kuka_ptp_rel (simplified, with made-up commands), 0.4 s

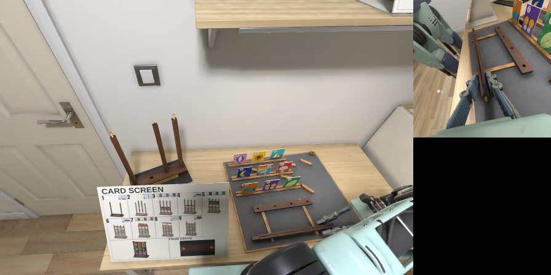R joints 71 89 12 50 3 91 18, 263 -345 33, -8 79 -61, 100 9 -1, 25. Torso joints 443. Base. Camera 0 131 830, 69 -4 -72, -5 -100 0

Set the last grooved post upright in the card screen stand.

PTP_REL {A1 -0.04, A2 0.20, A3 0.00, A4 -0.26, A5 -0.01, A6 0.17, A7 0.00}
GRIP(0.2)
